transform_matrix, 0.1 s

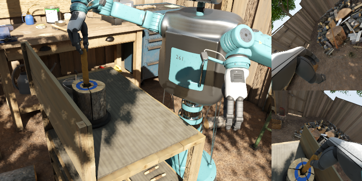R 614 -206 320, -7 23 -97, 96 28 0, 8, tips 15 31 125, 15 65 125, 7 44 64. L 586 351 243, 3 8 -100, -87 -48 -7, 47, tips 16 -15 125, 21 -78 126, 4 -78 126. Base. Camera 1174 482 620, -69 -54 -48, -62 78 2
right matrix: -0.270 0.961 -0.067 0.614 0.932 0.278 0.232 -0.206 0.241 0.000 -0.970 0.320; gripper: 0.008; thumb: 0.015 0.031 0.125; index: 0.015 0.065 0.125; middle: 0.007 0.044 0.064
left matrix: 0.486 -0.874 0.032 0.586 -0.872 -0.482 0.084 0.351 -0.058 -0.069 -0.996 0.243; gripper: 0.047; thumb: 0.016 -0.015 0.125; index: 0.021 -0.078 0.126; middle: 0.004 -0.078 0.126
base: 0.000 0.000 0.000

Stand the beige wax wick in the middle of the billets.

right matrix: -0.270 0.961 -0.068 0.613 0.932 0.278 0.231 -0.206 0.241 -0.001 -0.971 0.312; gripper: 0.000; thumb: 0.015 0.040 0.123; index: 0.016 0.056 0.123
left gripper: 0.048; index: 0.021 -0.079 0.126
